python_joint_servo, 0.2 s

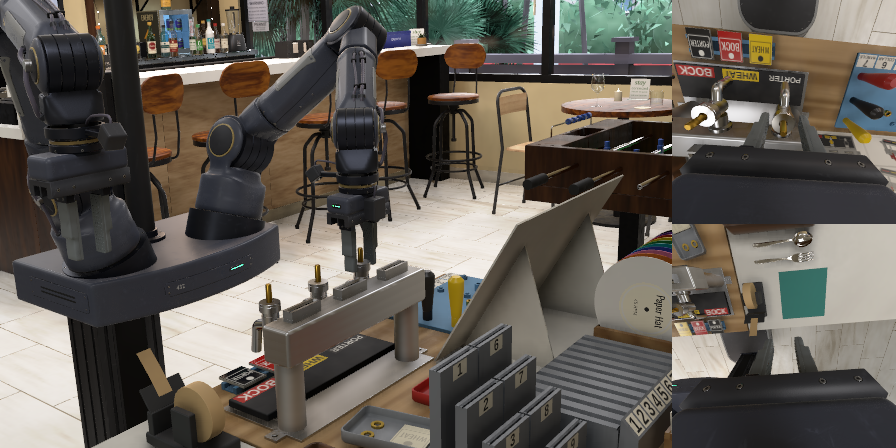R joints 1 15 -22 86 -14 73 -19, 430 -412 312, 0 0 -100, 0 -100 0, 30. L joints 3 47 34 95 -48 64 -127, 476 69 171, 0 0 -100, 0 100 0, 42. Torso joints 573. Base. Camera 1292 -952 579, -63 74 -25, 77 64 -4
right.servo_j([0.017, 0.255, -0.381, 1.500, -0.244, 1.278, -0.327])
right.gripper.move(0.030)
left.servo_j([0.057, 0.813, 0.590, 1.653, -0.843, 1.115, -2.219])
left.gripper.move(0.042)
torso.move(0.573)
base.move(0.000, 0.000, 0.000)

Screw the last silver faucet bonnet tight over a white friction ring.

left.servo_j([0.054, 0.814, 0.590, 1.652, -0.843, 1.116, -2.216])
